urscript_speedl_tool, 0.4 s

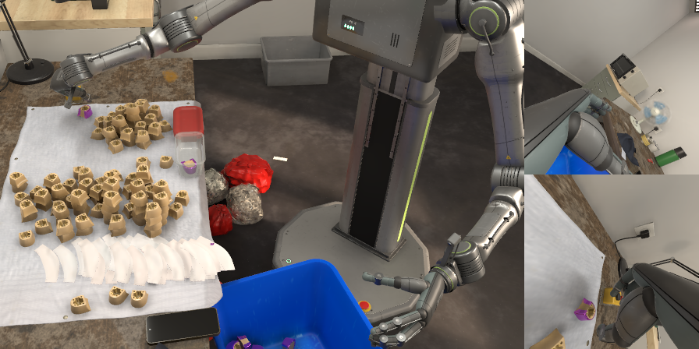R -569 1091 1664, 23 80 56, -93 0 37, 38, tips 18 17 148, 18 94 150, 7 52 89, -12 48 78, -25 47 71. L 261 1001 774, -100 8 0, 0 -9 100, 114, tips 18 13 147, 25 -124 148, 5 -124 149, -15 -125 145, -33 -123 122. Camera 1915, 2 65 76, 100 -3 0

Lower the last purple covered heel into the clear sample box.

speedl(in_tool([0.048, -0.001, 0.104, 0.01, 0.03, 0.05]), a=5) # right
rq_move(170) # right
set_thumb([0.000, 0.000, 0.000]) # right
set_index([0.000, 0.000, 0.000]) # right
set_middle([0.000, 0.000, 0.000]) # right
set_ring([0.000, 0.000, 0.000]) # right
set_little([0.000, 0.000, 0.000]) # right
speedl(in_tool([0.000, 0.000, 0.000, 0.00, 0.00, 0.00]), a=5) # left
rq_move(0) # left
set_thumb([0.000, 0.000, 0.000]) # left
set_index([0.000, 0.000, 0.000]) # left
set_middle([0.000, 0.000, 0.000]) # left
set_ring([0.000, 0.000, 0.000]) # left
set_little([0.000, 0.000, 0.000]) # left
